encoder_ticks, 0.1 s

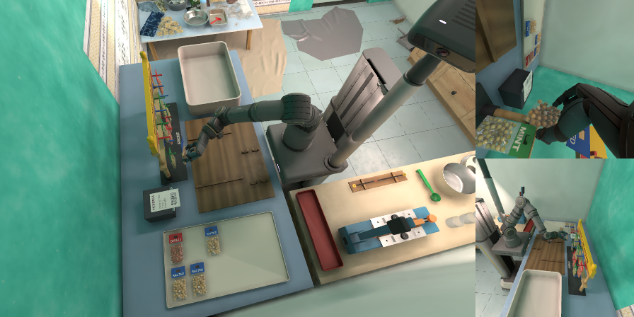R joints -44 34 -61 122 -50 -73 -11, 570 35 171, 89 -3 -46, 16 95 26, 32, tips 13 7 104, 12 66 105, 5 37 58. Torso joints 462. Base. Camera 489 485 1001, -13 -42 -90, -97 23 3
1551,2440,1350,3438,1484,1219,1924,32,13,7,104,12,66,105,5,37,58,462,0,0,2048

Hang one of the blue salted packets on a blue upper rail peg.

1684,2482,1298,3310,1297,1119,2002,17,14,12,104,13,63,105,5,37,59,462,0,0,2048
